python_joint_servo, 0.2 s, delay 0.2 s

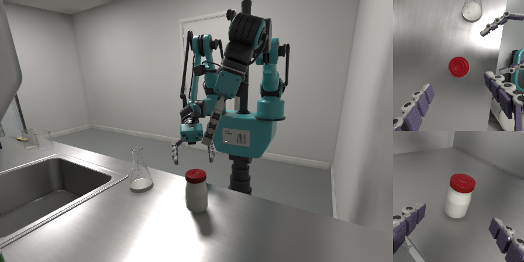R joints -15 50 152 35 32 -40, 728 87 105, 74 51 -44, 57 -82 0, 104. L joints 7 61 87 20 85 -76, 797 182 228, 13 -32 -94, -93 -38 0, 85. Torso joints 243. Camera 1255 424 387, -82 -50 -28, -51 86 -4
right.servo_j([-0.258, 0.868, 2.654, 0.613, 0.564, -0.693])
right.gripper.move(0.104)
left.servo_j([0.116, 1.057, 1.518, 0.342, 1.475, -1.319])
left.gripper.move(0.085)
torso.move(0.243)

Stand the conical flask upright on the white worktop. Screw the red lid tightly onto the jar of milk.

finish()
